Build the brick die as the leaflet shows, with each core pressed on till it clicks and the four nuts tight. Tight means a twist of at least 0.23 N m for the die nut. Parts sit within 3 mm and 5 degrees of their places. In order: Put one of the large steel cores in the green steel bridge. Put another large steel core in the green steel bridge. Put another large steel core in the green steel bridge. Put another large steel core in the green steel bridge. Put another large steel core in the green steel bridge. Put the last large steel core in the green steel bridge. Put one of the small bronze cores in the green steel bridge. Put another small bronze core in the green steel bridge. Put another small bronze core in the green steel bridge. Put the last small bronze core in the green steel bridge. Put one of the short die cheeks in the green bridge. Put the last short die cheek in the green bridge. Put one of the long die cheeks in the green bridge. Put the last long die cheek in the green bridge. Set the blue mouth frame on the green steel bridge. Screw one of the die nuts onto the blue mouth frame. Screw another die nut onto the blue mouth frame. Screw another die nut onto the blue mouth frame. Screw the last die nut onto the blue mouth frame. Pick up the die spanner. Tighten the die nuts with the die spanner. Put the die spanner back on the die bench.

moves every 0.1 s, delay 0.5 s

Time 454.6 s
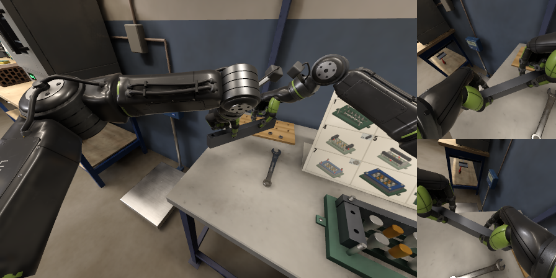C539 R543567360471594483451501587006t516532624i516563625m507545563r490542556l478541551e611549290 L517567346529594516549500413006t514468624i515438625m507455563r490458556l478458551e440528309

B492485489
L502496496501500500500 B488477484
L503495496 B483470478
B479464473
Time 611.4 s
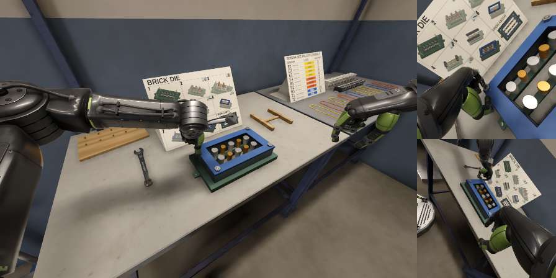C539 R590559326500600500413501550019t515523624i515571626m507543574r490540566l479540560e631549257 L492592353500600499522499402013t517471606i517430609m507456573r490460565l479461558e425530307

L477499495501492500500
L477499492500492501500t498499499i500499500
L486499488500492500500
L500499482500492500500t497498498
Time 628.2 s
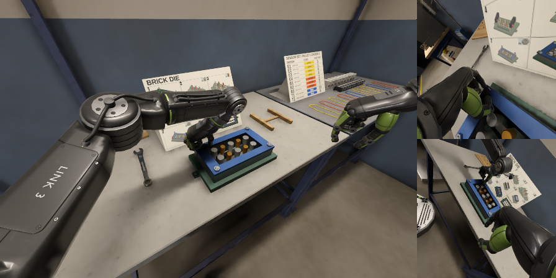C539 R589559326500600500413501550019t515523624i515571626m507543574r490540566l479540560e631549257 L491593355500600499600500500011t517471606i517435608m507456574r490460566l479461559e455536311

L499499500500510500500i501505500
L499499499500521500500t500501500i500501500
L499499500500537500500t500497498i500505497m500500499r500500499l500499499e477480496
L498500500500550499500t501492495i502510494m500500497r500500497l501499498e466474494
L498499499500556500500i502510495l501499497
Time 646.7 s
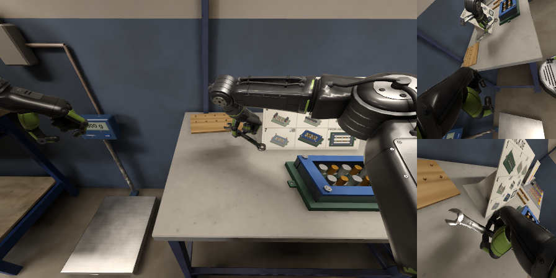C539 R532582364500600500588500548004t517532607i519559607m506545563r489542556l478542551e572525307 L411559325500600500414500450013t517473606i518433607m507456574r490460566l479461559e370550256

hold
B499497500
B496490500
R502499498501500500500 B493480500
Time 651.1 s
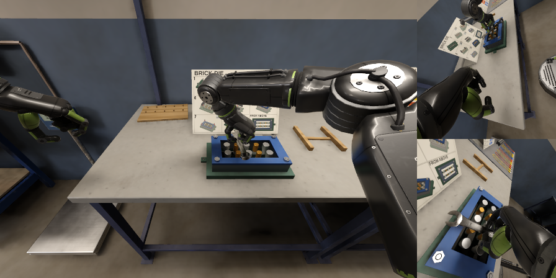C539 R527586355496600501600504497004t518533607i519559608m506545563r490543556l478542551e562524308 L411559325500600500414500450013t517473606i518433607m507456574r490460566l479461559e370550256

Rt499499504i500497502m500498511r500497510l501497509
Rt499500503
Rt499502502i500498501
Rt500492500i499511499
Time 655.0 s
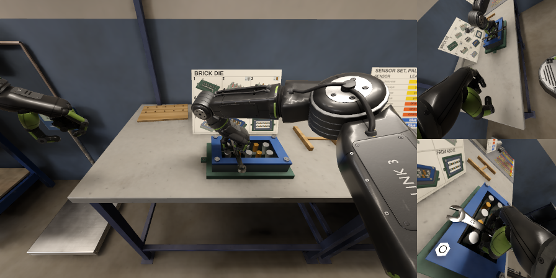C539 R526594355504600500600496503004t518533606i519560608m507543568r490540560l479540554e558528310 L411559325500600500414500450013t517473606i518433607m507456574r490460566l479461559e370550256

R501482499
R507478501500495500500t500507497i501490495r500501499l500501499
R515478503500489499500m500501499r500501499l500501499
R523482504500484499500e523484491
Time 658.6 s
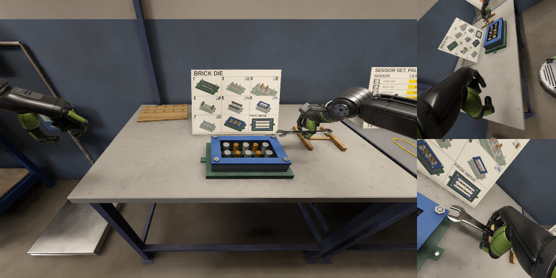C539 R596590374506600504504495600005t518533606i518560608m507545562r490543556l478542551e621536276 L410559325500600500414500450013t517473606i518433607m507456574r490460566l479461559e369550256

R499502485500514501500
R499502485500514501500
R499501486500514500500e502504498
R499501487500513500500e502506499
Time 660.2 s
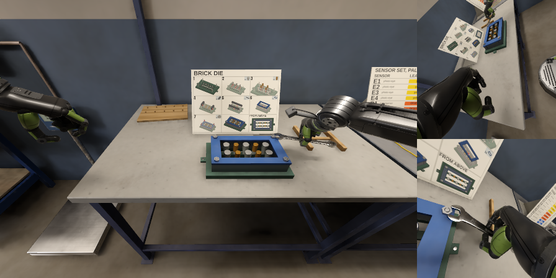C539 R591592365506600503535495594005t518533606i518560608m507545562r490543556l478542551e621536276 L411559325500600500414500450013t517473606i518433607m507456574r490460566l479461559e369550256

R495499499501501500500
R494498499
R494498499
R495499498500501500500
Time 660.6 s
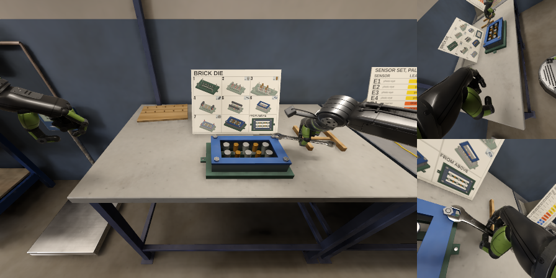C539 R591592365506600503535495594005t518533606i518560608m507545562r490543556l478542551e621536276 L410559325500600500414500450013t517473606i518433607m507456574r490460566l479461559e369550256

R497499497500503500500
R498498495500505501500
R498498494500506500500
R498498494500507500500
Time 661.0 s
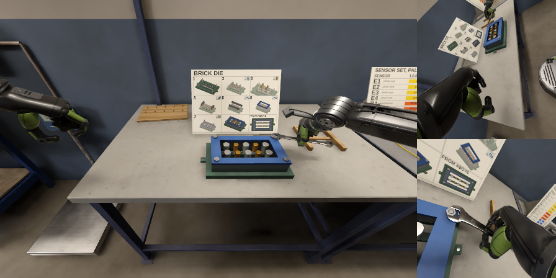C539 R589592365506600504536494593005t518533606i518560608m507545562r490543556l478542551e621536277 L410559325500600500414500450013t517473606i518433607m507456574r490460566l479461559e369550256

R498498494500507500500
R498498494500507500500
R498499494500507500500
R498499494500507500500
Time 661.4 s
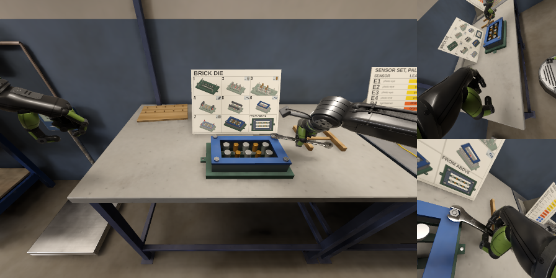C539 R588592364506600503541495591005t518533606i518560608m507545562r490543556l478542551e620535277 L411559325500600500414500450013t517473606i518433607m507456574r490460566l479461559e369550256

R497499494500507500500
R497499494500507500500e495494504
R497499494500506500500
R497498495500506500500
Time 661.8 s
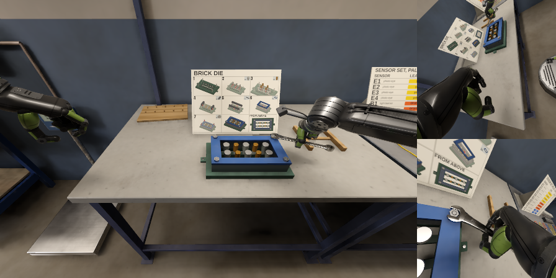C539 R587592362506600503550494586005t518533606i518560608m507545562r490543556l478542551e619534279 L411559325500600500414500450013t517473606i518433607m507456574r490460566l479461559e369550256

R497498495500507500500
R497499495500507500500
R497499494500507500500
R496498494500507500500
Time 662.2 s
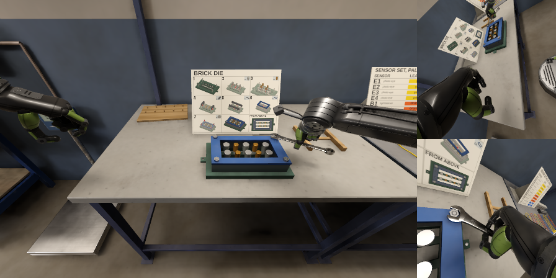C539 R586592360507600502559494580005t518533606i518560608m507545562r490543556l478542551e617533280 L410559325500600500414500450013t517473606i518433607m507456574r490460566l479461559e369550256

R496498494500506500500
R496499495500506500500
R496499495500507499500
R496499495500507500500
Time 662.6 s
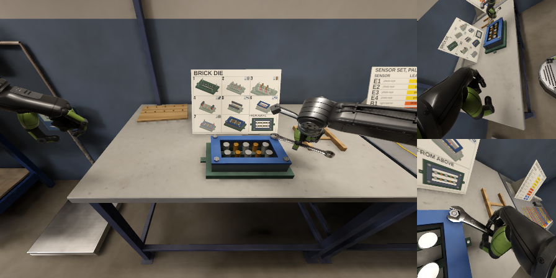C539 R584592358507600502567494574005t518533606i518560608m507545562r490543556l478542551e615532282 L410559325500600500414500450013t517473606i518433607m507456574r490460566l479461559e369550256

R495498495500507500500
R495498494500507500500
R495499495500506500500
R495499495500506500500
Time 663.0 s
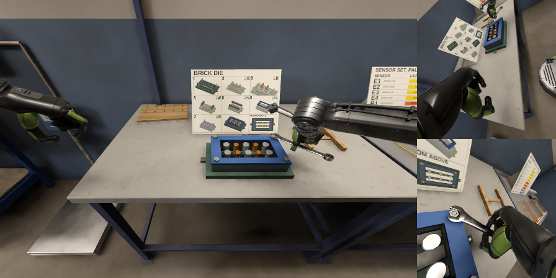C539 R583592356507600501574494567005t518533606i518560608m507545562r490543556l478542551e613531284 L411559325500600500414500450013t517473606i518433607m507456574r490460566l479461559e369550256

R495498495500507500500
R494498495500507500500
R494499495500507500500
R502498500500497500500
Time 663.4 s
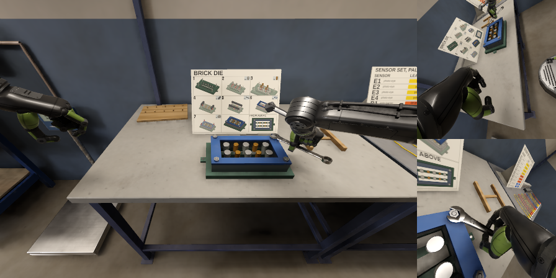C539 R581592354507600500581494558005t518533606i518560608m507545562r490543556l478542551e611530286 L410559325500600500414500450013t517473606i518433607m507456574r490460566l479461559e369550256

hold
hold
hold
hold
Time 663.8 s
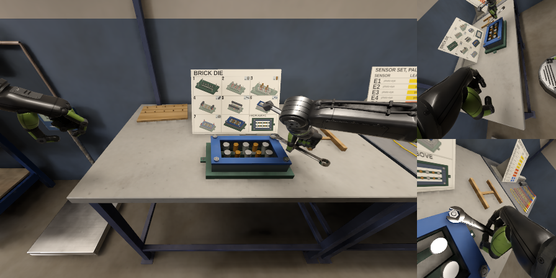C539 R579592353507600500587494549005t518533606i518560608m507545562r490543556l478542551e608530289 L410559325500600500414500450013t517473606i518433607m507456574r490460566l479461559e369550256

hold
R503499499500498500500
R505500499500496500500
R506500497
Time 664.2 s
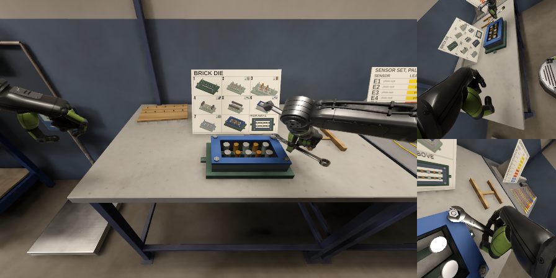C539 R580592354507600500585494553005t518533606i518560608m507545562r490543556l478542551e610530288 L410559325500600500414500450013t517473606i518433607m507456574r490460566l479461559e370550256

R507499495
R508498494
R508498493
R508496493
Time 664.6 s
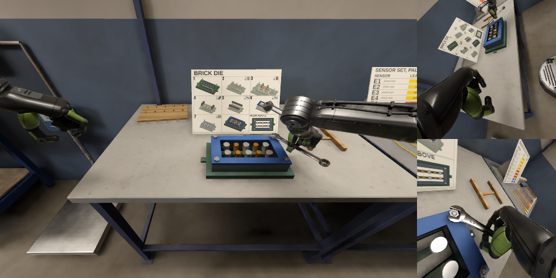C539 R581592354507600500584494555005t518533606i518560608m507545562r490543556l478542551e611531287 L411559325500600500414500450013t517473606i518433607m507456574r490460566l479461559e370550256

R507493494
R505488496
R502484498500498500500
R501485500500493500500
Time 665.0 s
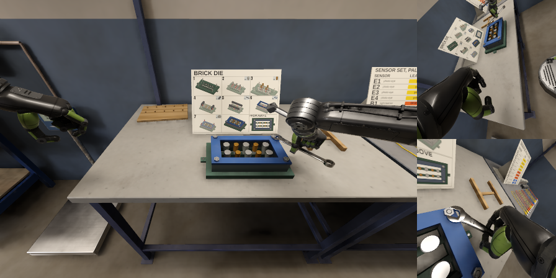C539 R584592352507600500583494556005t518533606i518560608m507545562r490543556l478542551e614532284 L411559325500600500414500450013t517473606i518433607m507456574r490460566l479461559e370550256

R501489500500488500500e506497490
R502492500500485500500e509499487
R502493501501483500500e511503485
R502495501501481500500e512506484
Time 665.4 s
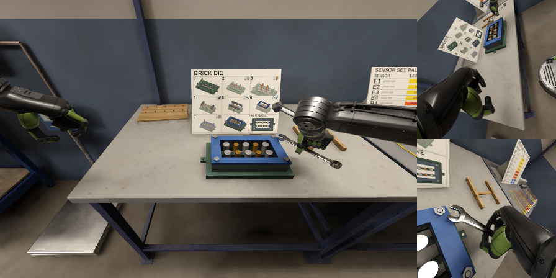C539 R586589350507600500583494556005t518533606i518560608m507545562r490543556l478542551e616531282 L410559325500600500414500450013t517473606i518433607m507456574r490460566l479461559e369550256

R502496501500481500500
R502496501500481501500
R503496502500481501500
R503497502500481500500
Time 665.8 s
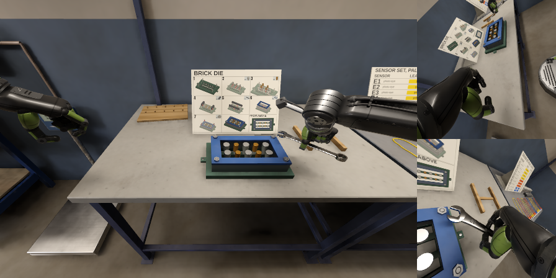C539 R586585351507600501570494571005t518533606i518560608m507545562r490543556l478542551e619531276 L411559325500600500414500450013t517473606i518433607m507456574r490460566l479461559e370550256

R503498502500482500500
R503498502500482501500
R503498503501481501500
R503498503501481500500
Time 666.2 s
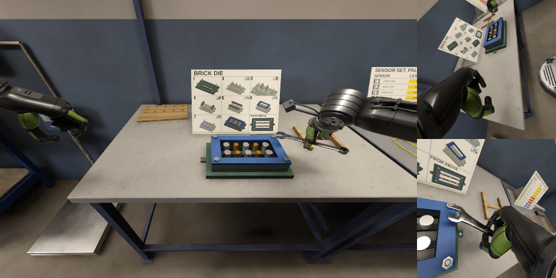C539 R587583352506600503547495588005t518533606i518560608m507545562r490543556l478542551e624534270 L411559325500600500414500450013t517473606i518433607m507456574r490460566l479461559e370550256

R503499502500482500500
R503499502500482500500e503502493
R502499502500481500500
R502499502501481500500
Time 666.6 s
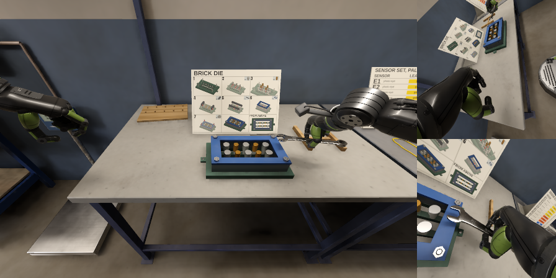C539 R588583353505600504520495598005t518533606i518560608m507545562r490543556l478542551e627538265 L411559325500600500414500450013t517473606i518433607m507456574r490460566l479461559e369550256

R503501502500481500500
R503502502500481500500
R502502502500482501500
R502505502500486501500
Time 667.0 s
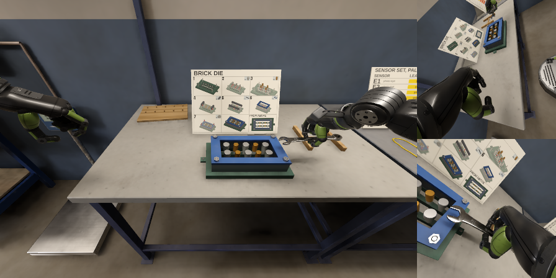C539 R589583355504600505492495600005t518533606i518560608m507545562r490543556l478542551e629540262 L410559325500600500414500450013t517473606i518433607m507456574r490460566l479461559e369550256

R502509502501491500500
R501510500501496500500
R501509499
R500505499
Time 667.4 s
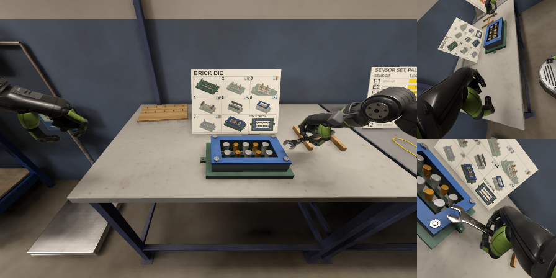C539 R590584356502600506464495593005t518533606i518560608m507545562r490543556l478542551e629542262 L410559325500600500414500450013t517473606i518433607m507456574r490460566l479461559e369550256

hold
hold
R502500491499507500500
R505501484499515499500
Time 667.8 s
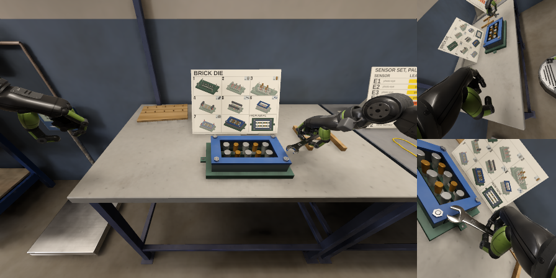C539 R591588357501600507454494589005t518533606i518560608m507545562r490543556l478542551e629544263 L410559325500600500414500450013t517473606i518433607m507456574r490460566l479461559e369550256

R506501481499518499500
R506501482499518500500
R506502483499518500500
R505502484499517500500
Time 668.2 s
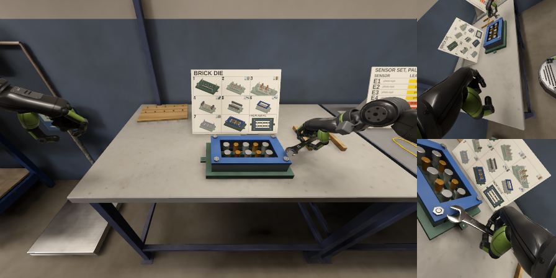C539 R591590357501600506455495589005t518533606i518560608m507545562r490543556l478542551e630544262 L410559325500600500414500450013t517473606i518433607m507456574r490460566l479461559e369550256

R502502489500510500500
R498502495
R496501498
R495499498
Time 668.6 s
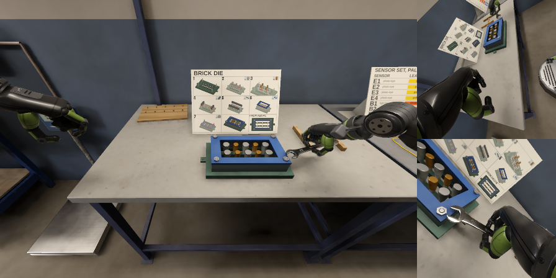C539 R594591349503600504480496598005t518533606i518560608m507545562r490543556l478542551e632547255 L410559325500600500414500450013t517473606i518433607m507456574r490460566l479461559e369550256

R495499497e499496501
R495499497
hold
R499499499
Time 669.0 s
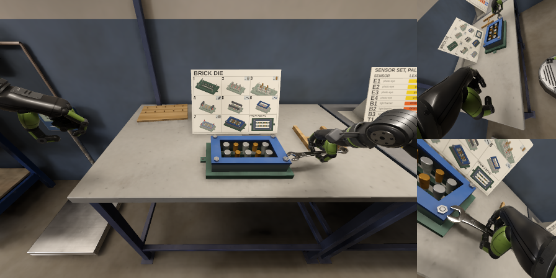C539 R594592346503600504492496600005t518533606i518560608m507545562r490543556l478542551e633548253 L410559325500600500414500450013t517473606i518433607m507456574r490460566l479461559e369550256

R500498500500501500500
hold
R500499499500500500500
R499499499
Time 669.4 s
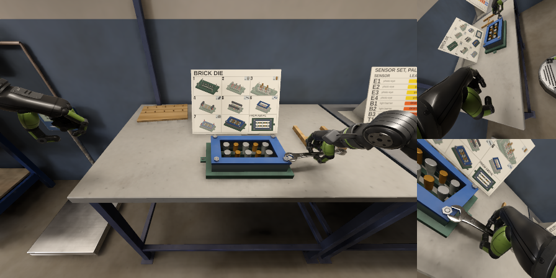C539 R592592345503600504492496600005t518533606i518560608m507545562r490543556l478542551e632547253 L410559325500600500414500450013t517473606i518433607m507456574r490460566l479461559e369550256

R497499498501500500500
R496498498502500500500
R495499497
R495499497
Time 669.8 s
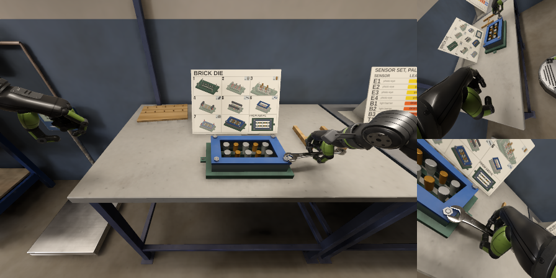C539 R592592345503600504493496600005t518533606i518560608m507545562r490543556l478542551e632546253 L410559325500600500414500450013t517473606i518433607m507456574r490460566l479461559e369550256

R496499497500502500500
R498499496500504500500
R499499494500505500500
R500498494500506500500
